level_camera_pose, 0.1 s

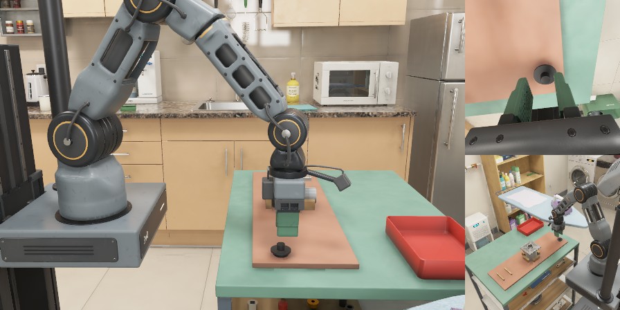R 100 327 730, 0 100 0, -5 0 -100, 32. Base. Camera 399, 0 25 97, 100 1 0
R525582433500600500495500400032 B500500500

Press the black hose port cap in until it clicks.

R525583432500600500495500400032
